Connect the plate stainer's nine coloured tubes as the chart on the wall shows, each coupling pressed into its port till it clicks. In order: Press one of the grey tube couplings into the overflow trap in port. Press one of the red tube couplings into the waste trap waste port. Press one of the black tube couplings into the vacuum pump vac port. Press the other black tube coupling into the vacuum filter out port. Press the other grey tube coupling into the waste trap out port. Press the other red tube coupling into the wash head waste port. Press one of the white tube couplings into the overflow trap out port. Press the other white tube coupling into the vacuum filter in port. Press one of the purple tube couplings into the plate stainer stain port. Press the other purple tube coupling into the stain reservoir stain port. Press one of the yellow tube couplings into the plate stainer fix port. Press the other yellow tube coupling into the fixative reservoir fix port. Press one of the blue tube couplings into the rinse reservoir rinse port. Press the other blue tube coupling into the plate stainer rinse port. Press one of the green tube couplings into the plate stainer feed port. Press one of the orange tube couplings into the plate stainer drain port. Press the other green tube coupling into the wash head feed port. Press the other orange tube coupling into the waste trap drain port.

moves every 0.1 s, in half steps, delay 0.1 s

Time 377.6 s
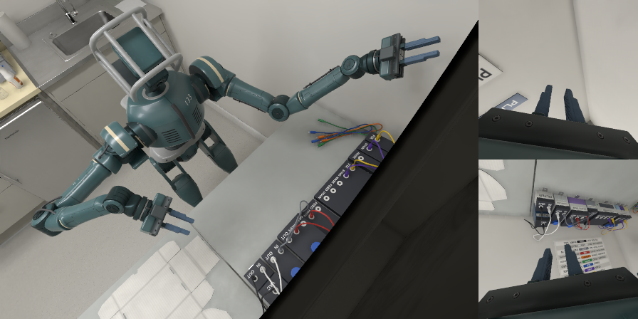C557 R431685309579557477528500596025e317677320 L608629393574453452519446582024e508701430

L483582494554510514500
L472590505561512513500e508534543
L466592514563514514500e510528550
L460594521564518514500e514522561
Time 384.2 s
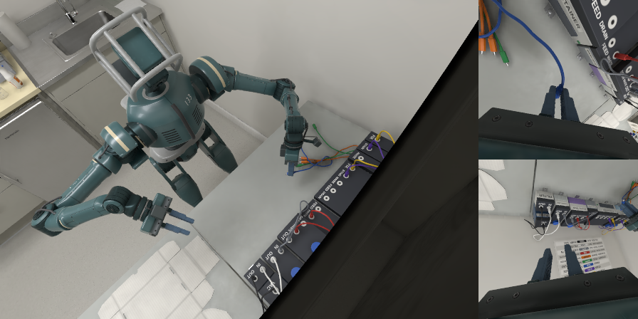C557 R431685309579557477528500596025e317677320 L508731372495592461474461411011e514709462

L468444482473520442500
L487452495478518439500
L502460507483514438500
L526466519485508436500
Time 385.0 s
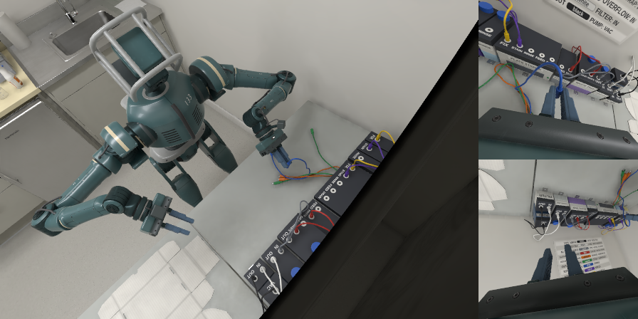C557 R431685309579557477528500596025e317677320 L515716374555557439433487427011e515703477

L622514533498496477500
L623520529497496487500
L622522524498496491500
L621526520
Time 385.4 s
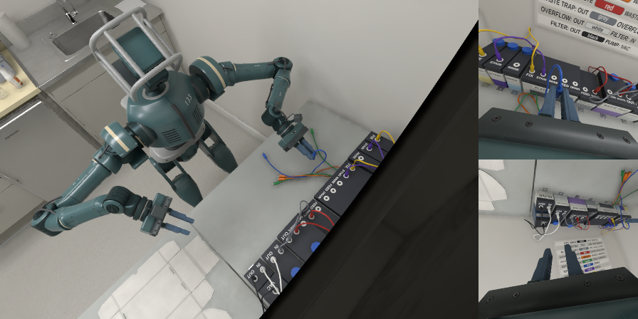C557 R431685309579557477528500596025e317677320 L540719382565546440433497425011e513698490

L621528518499498496500
L622530516
L616530513500498498500
L595524507
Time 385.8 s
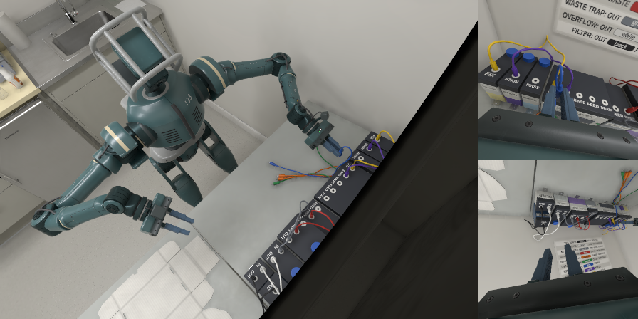C557 R431685309579557477528500596025e317677320 L566725386567544440434498425011e512697491

L569518505
L537508501
hold
L500500500
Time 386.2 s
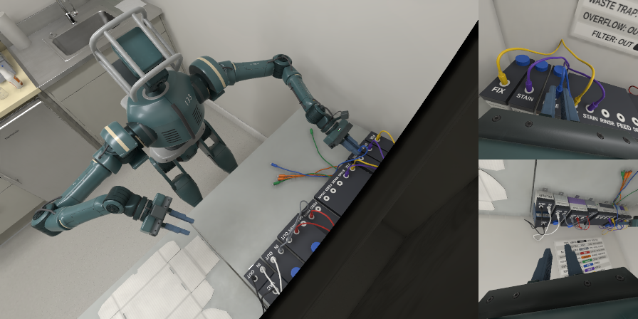C557 R431685309579557477528500596025e317677320 L578728387567544441434499424011e513698489

hold
hold
hold
hold
L510506494502500500500
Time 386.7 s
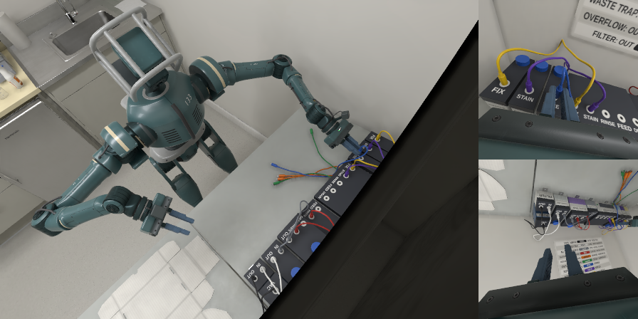C557 R431685309579557477528500596025e317677320 L578728387567544441435499424011e513698489

L519512490
L517516492502500500500
L507516496
L502512499
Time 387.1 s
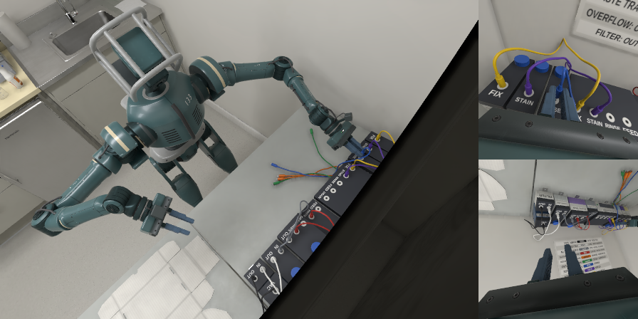C557 R431685309579557477528500596025e317677320 L581730385567545441435499424011e514699486

L500514500
L500520502501500502500
L498528501505500505500
L495542503507500506500
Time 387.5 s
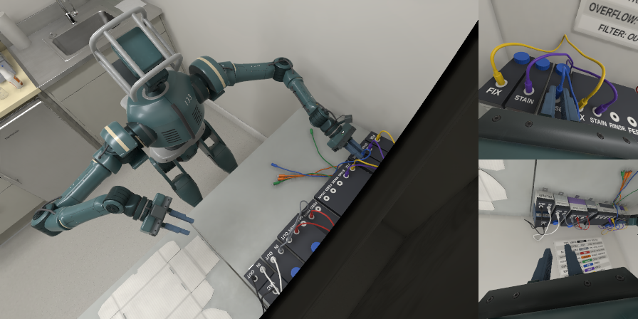C557 R431685309579557477528500596025e317677320 L581733385567545441434499424011e514700486

L495554505508500508500
L493566504510500511500
L492568506509500513500
L492570506
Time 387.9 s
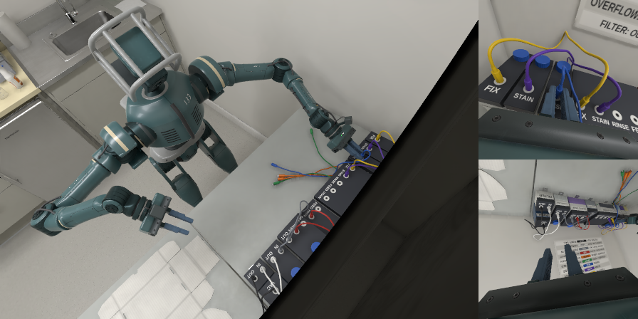C557 R431685309579557477528500596025e317677320 L581734385567545441434500424011e513701485

L492566506
L495544503510500509500
L498522500505500505500
L500508498503500503500
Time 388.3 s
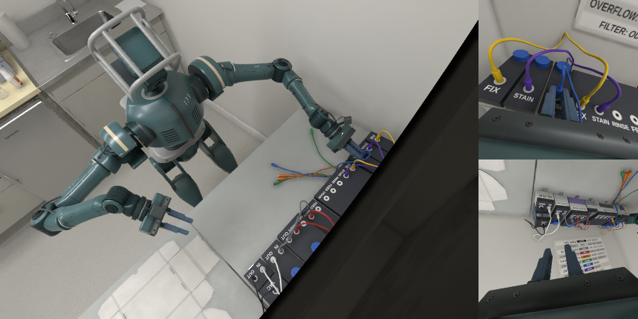C557 R431686309579557477528500596025e317677320 L581734385568544441434500425011e513701486

L503500497502500500500
L503498497
hold
hold
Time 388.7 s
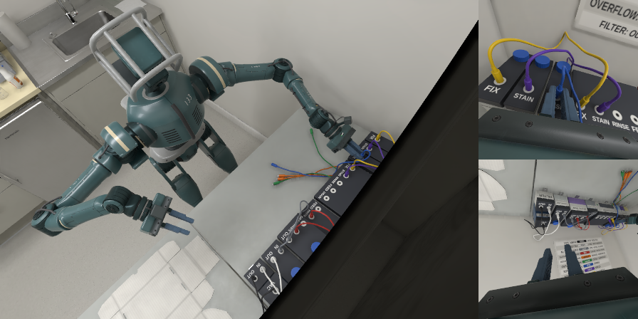C557 R431685309579557477528500596025e317677320 L581734385567545441434500425011e513700486

L500498498498500500510
L500500500498500500508
L498498501
L495496505
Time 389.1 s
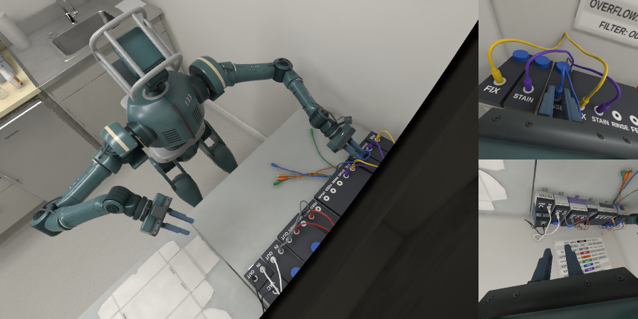C557 R431685309579557477528500596025e317677320 L581734385567545441434499425019e513700486

L485482511
L473466518501500502500
L449450530506498510500
L424442541512498517506
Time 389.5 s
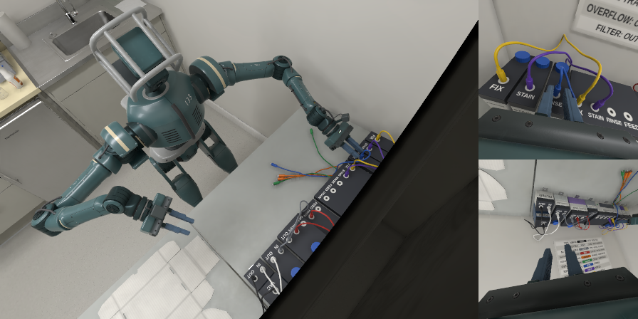C557 R431685309579557477528500596025e317677320 L577729388567546441434499424019e513696492

L409450541520500526500
L402464535525500533500
L402478527527500540500
L402488523529500542500
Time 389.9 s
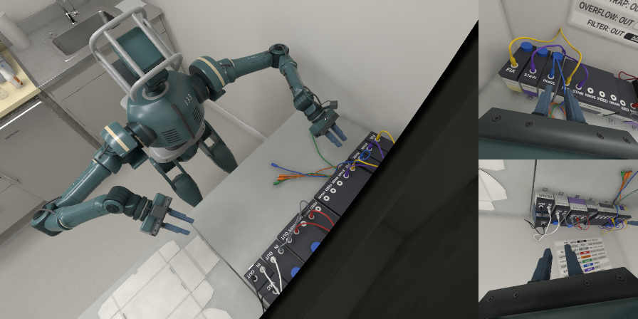C557 R431685309579557477528500596025e317677320 L558720396556565450436497424025e512688497

L399498518532498545500
L396508513535498548500
L392518510539498551500
L390528510542496554500
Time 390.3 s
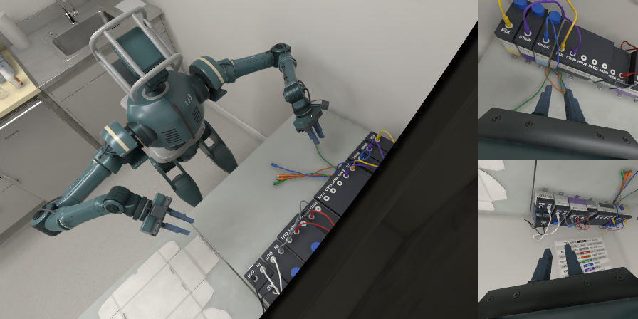C557 R431685309579557477528500596025e317677320 L537720399531589468438493422025e515688489

L391542508544496554500
L394552504545496552500
L398566503543496552500
L404580503543496550500e502528436
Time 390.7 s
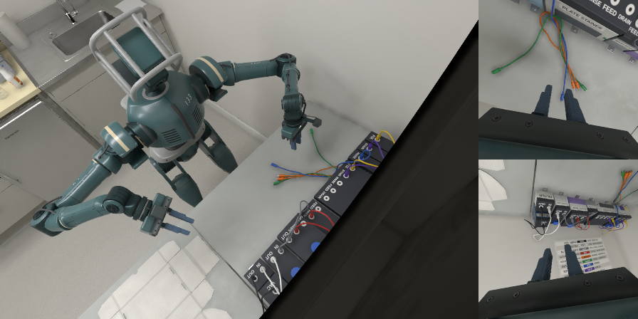C557 R431685309579557477528500596025e317677320 L514729400495600497443495418025e518693473

L419596504538496545500e497528446
L437598503531498534500e492536457
L460588504519498521500
L479568503
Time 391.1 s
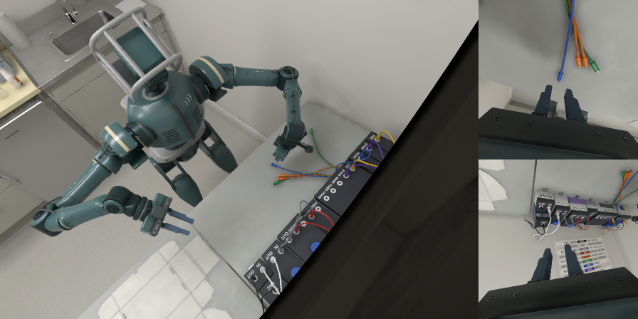C557 R431685309579557477528500596025e317677320 L499748401466592521445499416025e517700464

L491538502501500502500
hold
hold
hold
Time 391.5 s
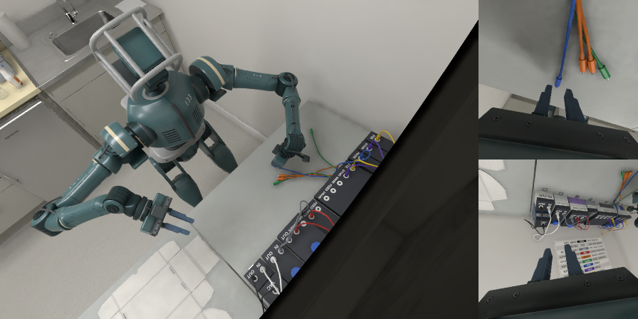C557 R431685309579557477528500596025e317677320 L497755401464590523445500416025e516702464

L494518507
L486538515
L488544514
L494536507
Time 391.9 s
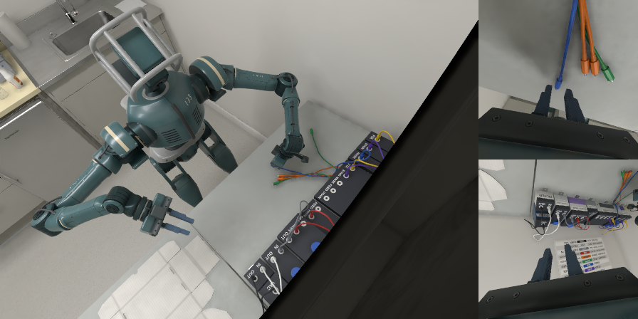C557 R431685309579557477528500596025e317677320 L495760403464591523446500416025e515704466

L498524501
L500514500
L500506500
hold
